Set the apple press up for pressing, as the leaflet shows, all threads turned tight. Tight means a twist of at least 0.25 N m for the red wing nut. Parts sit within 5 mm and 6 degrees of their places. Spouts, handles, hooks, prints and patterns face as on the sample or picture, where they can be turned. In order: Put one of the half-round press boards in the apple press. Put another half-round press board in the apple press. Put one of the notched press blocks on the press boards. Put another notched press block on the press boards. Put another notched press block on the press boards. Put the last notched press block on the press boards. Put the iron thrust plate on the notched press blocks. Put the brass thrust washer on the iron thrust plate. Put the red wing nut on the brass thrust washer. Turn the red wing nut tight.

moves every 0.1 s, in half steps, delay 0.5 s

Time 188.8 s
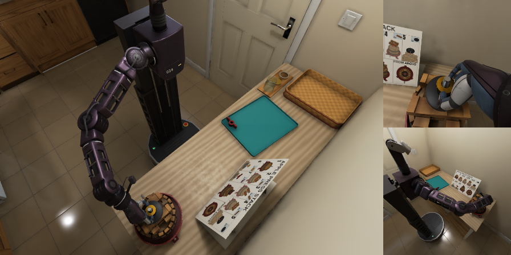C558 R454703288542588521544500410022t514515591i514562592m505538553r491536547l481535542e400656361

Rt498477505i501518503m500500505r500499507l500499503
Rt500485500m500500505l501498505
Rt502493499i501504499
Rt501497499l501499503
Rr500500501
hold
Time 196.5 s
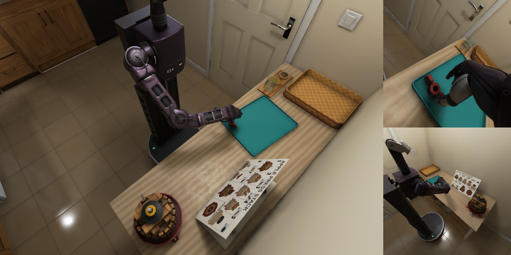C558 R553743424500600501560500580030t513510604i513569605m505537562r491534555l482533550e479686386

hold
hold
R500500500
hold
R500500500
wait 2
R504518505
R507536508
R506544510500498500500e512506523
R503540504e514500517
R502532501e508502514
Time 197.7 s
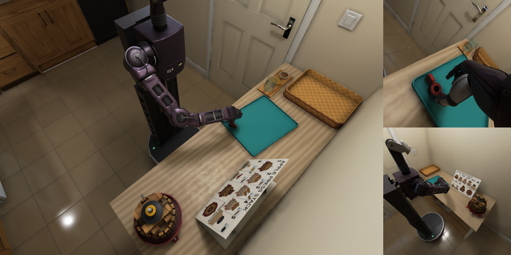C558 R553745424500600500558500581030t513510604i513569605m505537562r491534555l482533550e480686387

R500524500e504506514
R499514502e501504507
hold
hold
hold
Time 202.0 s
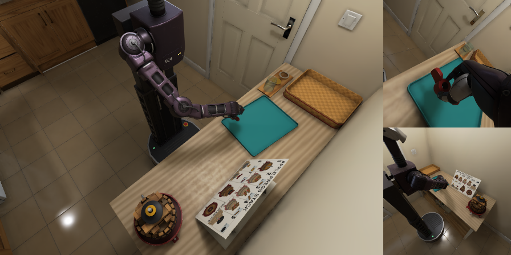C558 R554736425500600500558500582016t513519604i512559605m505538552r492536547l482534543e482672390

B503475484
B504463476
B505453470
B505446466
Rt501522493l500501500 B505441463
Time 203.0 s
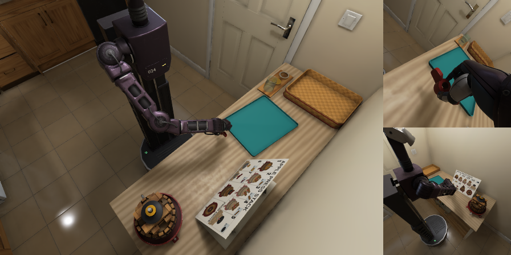C558 R528736392500600500568500574016t513519604i512559605m505538552r492536547l482535543e452671367

B503473482
B501486490
hold
hold
R501498502498500500500
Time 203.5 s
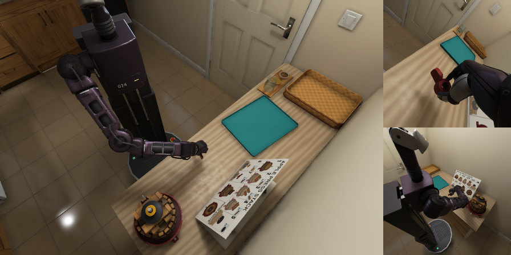C558 R498736363500600501576499565016t512519604i512559605m505538552r492536547l481535543e420672348

hold
hold
hold
R501498502
hold
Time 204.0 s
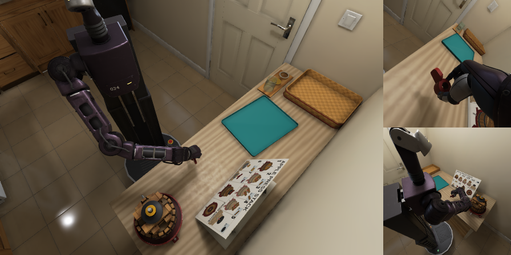C558 R495736361500600500577500563016t512519604i512559605m505538552r492536547l481535543e415672346

hold
hold
R494484492
R486468480
R480448464
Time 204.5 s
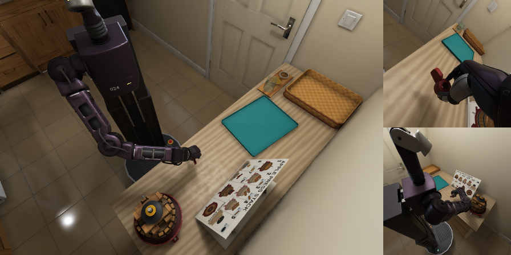C558 R494736361500600500577500563016t512519604i512559605m505538552r492536547l481535543e415672346

R472430452
R465414440
R459402430
R460396429500504500500
R461400431500508500500e455444454
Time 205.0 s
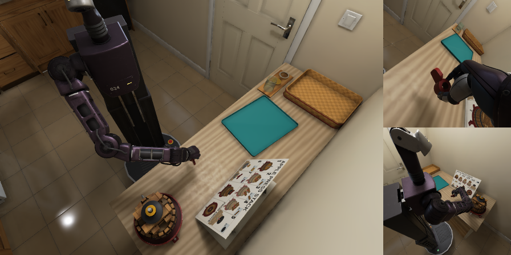C558 R492730356500600500577500563016t512519604i512559605m505538552r492536547l481535543e411669342

R465412440502510500500e459450463
R472428452502512500500e465460473
R478442464500514502500
R481452467500514502500
R474450455500516500500
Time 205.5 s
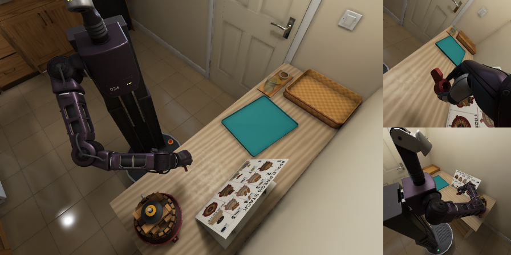C558 R482706338501600499579500561016t512519604i512559605m505538552r492536547l481535543e399657328

R466446438500520500500
R455450423500522500500
R450460416500524500500
R456474426500520500500
R466488438500516502500
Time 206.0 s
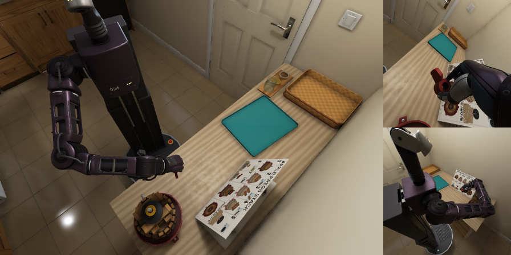C558 R475690326500600500586500551016t512519604i512559605m505538552r492536547l481535543e391649323

R468494443500512502500
R467498441500510500500
R464504438498510500500e488490497
R464508438498510500500
R472514454498510501500
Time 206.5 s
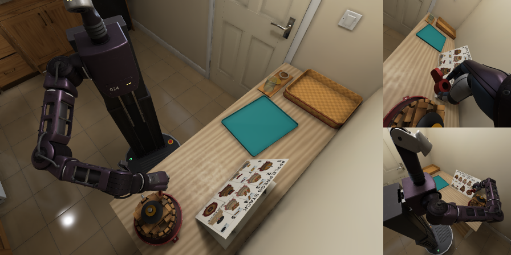C558 R463682306500600500594500534016t512519604i512559605m505538552r492536547l481535543e381643321

R485518476500508502500
R496510493
hold
hold
hold
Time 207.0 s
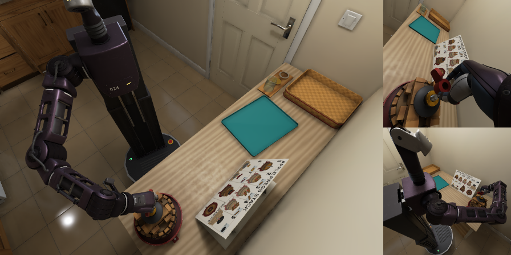C558 R454684290500600500597500525016t512519604i512559605m505538552r492536547l481535543e379642321

hold
hold
hold
R503496505
hold
R501496504
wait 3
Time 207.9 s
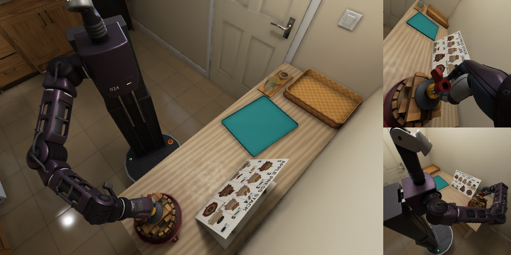C558 R454686289500600500597500523016t512519604i512559605m505538552r492536547l481535543e379643321

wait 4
R501500504
R503504503500502500500
R503508503500504500500
R503508503500504500500
R503508503
R501508502
R501510502
R501510504
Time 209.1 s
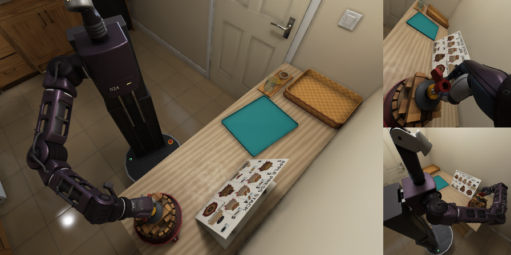C558 R454687289500600500597500522016t512519604i512559605m505538552r492536547l481535543e379643321

R501508504
R501506504t503524492i503481494
R501508504
R501496502
R503496503
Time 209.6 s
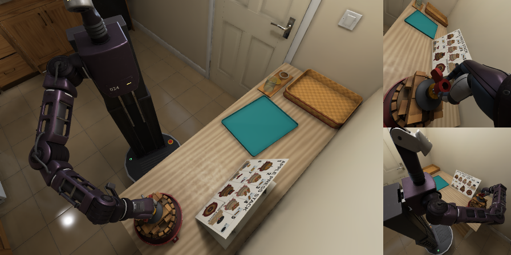C558 R454690289500600500598500521016t512519604i512559605m505538552r492536547l481535543e380645321

hold
hold
hold
hold
R503484505
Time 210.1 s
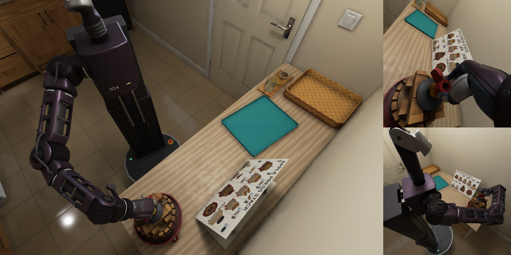C558 R454690289500600500598500521017t512519604i512558605m505538552r492536547l481535543e380645321

R505472505
R505472505
hold
Rt501513496i502488496
R501502502i501491498
Rt498488505i498511504m500499510r500498508l501498507
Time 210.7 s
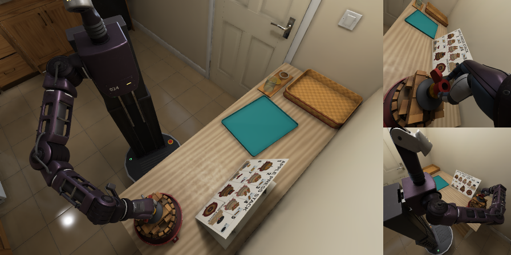C558 R454689289499600501598500521017t513518604i512558605m505538552r492536547l481535543e380645321

Rt499490504i498511503m500499507r500499505l501498505
Rt499490504i498510503r500499504
Rt500496501m500500502r500500502l500500501
Rm500500502l500500501
hold
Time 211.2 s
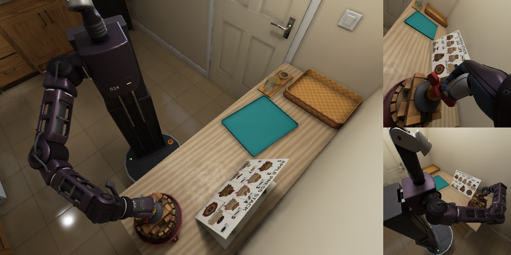C558 R455687289500600500598500521000t513534601i514544603m505537554r492535549l482535544e380644321

Rm500500502r500500502l500500501
Rl500500501
Rt500498501i500501500l500500501
Rt500486501i500513500
Rt500486500
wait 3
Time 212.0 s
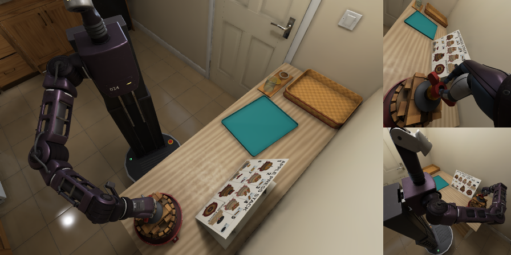C558 R455687289500600500598500521008t513525604i512555606m506536562r492534556l482533549e380644321

hold
hold
hold
hold
R500506502
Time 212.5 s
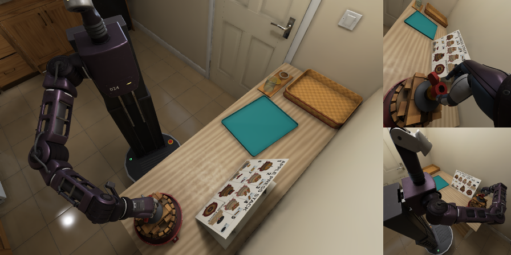C558 R455687289500600500598500521028t513511604i512567606m506536562r492534556l482533550e380644321

R498514501
R498518501
R498516501
R500508502
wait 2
Rt500506500i500494500
Rt500512500i500488500
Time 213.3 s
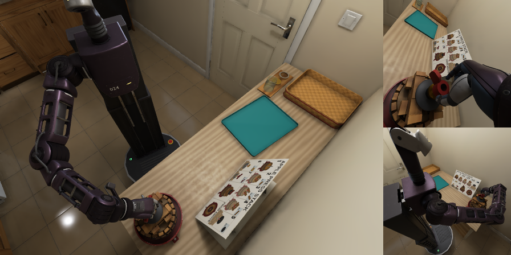C558 R454690289500600500598500521028t513511604i512567606m506536562r492534556l482533550e380645321

Rt500512500i500488500
Rt500502500i500496499
Rt501508498i502491497m500500499r500500498
Rt502516495i503483494m500500497l500500498
Rt502522494i503479493r500500497l501500498
Rm500500497
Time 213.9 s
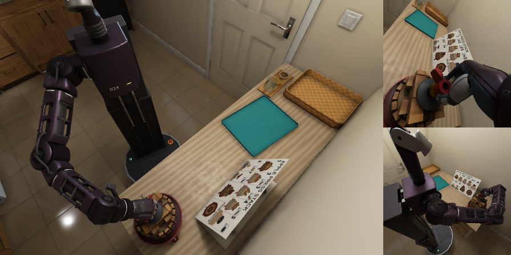C558 R454691289500600500598500521019t513517604i512560606m506536562r492534556l482533550e380646321

Rt501522494i503479493m500500497r500500498l501501498
Rr500500498l500500498
Rm500500497r500500498l500500498
hold
R501498504500506500500m500500497r500500498l500500498
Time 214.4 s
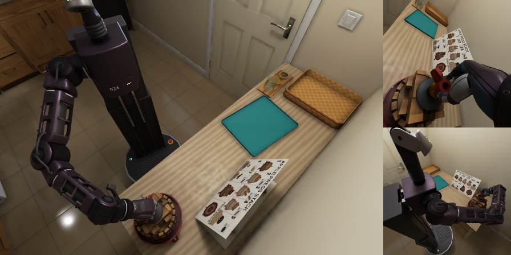C558 R454691289500600500598500521016t513519604i513558605m506536559r492534553l482533548e380646321

R501498504500516500500
R501500504500530500500
R501500504500546500500t503522493m500501499r500501498l500501499
R500500502500562500500
R500500502500572500500
R501500502500578500500t506521494m500501499r499501499l500501499
